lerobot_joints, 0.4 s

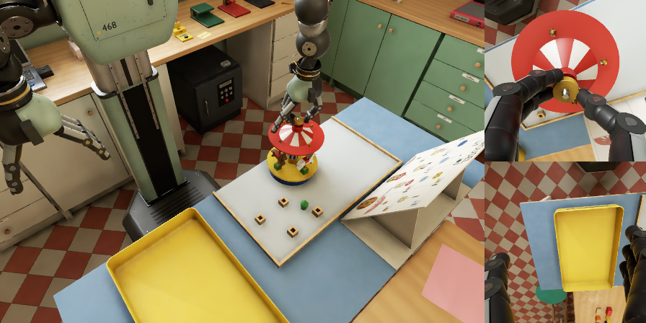R joints 145 54 -129 124 -80 29 62, 425 -298 397, 0 0 -100, 0 100 0, 126, tips 0 -75 145, 23 74 147, 0 74 147, -23 74 147. L joints 116 46 -128 111 -67 10 34, 496 275 232, 0 0 -100, 45 89 0, 23, tips 0 21 145, 23 -11 146, 0 -20 147, -23 -81 144. Torso joints 796. Base. Camera 913 -256 811, -52 40 -76, 62 78 -2
{"right_j1.pos": 145.3, "right_j2.pos": 53.7, "right_j3.pos": -128.9, "right_j4.pos": 124.5, "right_j5.pos": -80.4, "right_j6.pos": 29.3, "right_j7.pos": 62.4, "right_grip.pos": 100, "right_thumb_x.pos": 0.0, "right_thumb_y.pos": -75.3, "right_thumb_z.pos": 145.1, "right_index_x.pos": 23.0, "right_index_y.pos": 73.7, "right_index_z.pos": 146.7, "right_middle_x.pos": 0.0, "right_middle_y.pos": 73.7, "right_middle_z.pos": 146.7, "right_ring_x.pos": -23.0, "right_ring_y.pos": 73.7, "right_ring_z.pos": 146.7, "left_j1.pos": 115.9, "left_j2.pos": 46.3, "left_j3.pos": -127.5, "left_j4.pos": 110.8, "left_j5.pos": -66.9, "left_j6.pos": 10.3, "left_j7.pos": 34.0, "left_grip.pos": 18, "left_thumb_x.pos": 0.0, "left_thumb_y.pos": 21.3, "left_thumb_z.pos": 144.8, "left_index_x.pos": 23.0, "left_index_y.pos": -11.2, "left_index_z.pos": 146.4, "left_middle_x.pos": 0.0, "left_middle_y.pos": -19.6, "left_middle_z.pos": 146.6, "left_ring_x.pos": -23.0, "left_ring_y.pos": -81.2, "left_ring_z.pos": 144.0, "t1.pos": 795.6, "forward.pos": 0.0, "left.pos": 0.0, "turn_left.pos": 0.0}

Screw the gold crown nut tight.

{"right_j1.pos": 145.3, "right_j2.pos": 53.7, "right_j3.pos": -128.9, "right_j4.pos": 124.5, "right_j5.pos": -80.5, "right_j6.pos": 29.3, "right_j7.pos": 62.4, "right_grip.pos": 100, "right_thumb_x.pos": 0.0, "right_thumb_y.pos": -75.3, "right_thumb_z.pos": 145.1, "right_index_x.pos": 23.0, "right_index_y.pos": 73.6, "right_index_z.pos": 146.8, "right_middle_x.pos": 0.0, "right_middle_y.pos": 73.6, "right_middle_z.pos": 146.8, "right_ring_x.pos": -23.0, "right_ring_y.pos": 73.6, "right_ring_z.pos": 146.7, "left_j1.pos": 116.1, "left_j2.pos": 46.4, "left_j3.pos": -127.4, "left_j4.pos": 111.9, "left_j5.pos": -67.1, "left_j6.pos": 9.9, "left_j7.pos": -15.2, "left_grip.pos": 7, "left_thumb_x.pos": 0.0, "left_thumb_y.pos": 14.1, "left_thumb_z.pos": 142.5, "left_index_x.pos": 23.0, "left_index_y.pos": -5.9, "left_index_z.pos": 144.2, "left_middle_x.pos": 0.0, "left_middle_y.pos": -12.4, "left_middle_z.pos": 144.4, "left_ring_x.pos": -23.0, "left_ring_y.pos": -80.4, "left_ring_z.pos": 144.4, "t1.pos": 795.2, "forward.pos": 0.1, "left.pos": 0.2, "turn_left.pos": 0.0}
